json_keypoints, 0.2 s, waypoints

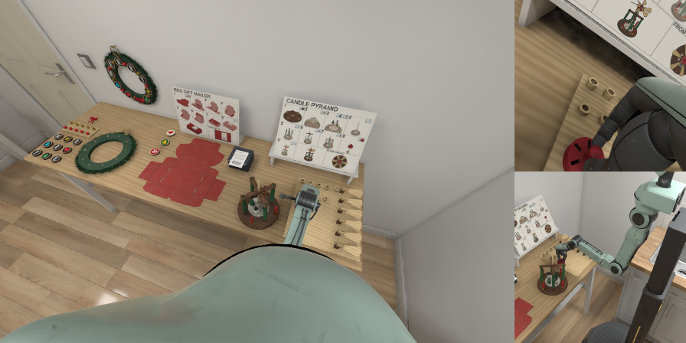R 613 -46 54, 0 0 -100, 98 -18 0, 6, tips 19 36 149, 22 71 151, 8 53 90, -13 48 80. Base. Camera 100 22 936, 57 18 -80, 30 -95 0
{"arm": {"points": [612.4, -46.0, 174.4, 599.9, -43.8, 54.4, 625.8, -48.7, 54.5], "thumb": [19.3, 36.3, 148.5], "index": [21.5, 70.9, 150.7], "middle": [8.1, 52.5, 89.8], "ring": [-13.2, 47.9, 79.6]}, "base": [0.0, 0.0, 0.000]}

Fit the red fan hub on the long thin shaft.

{"arm": {"points": [612.3, -46.1, 178.3, 603.1, -44.4, 58.2, 622.7, -48.1, 58.3], "thumb": [20.3, 42.6, 147.0], "index": [22.5, 64.0, 148.0], "middle": [8.1, 52.0, 87.3], "ring": [-13.2, 48.4, 77.6]}}
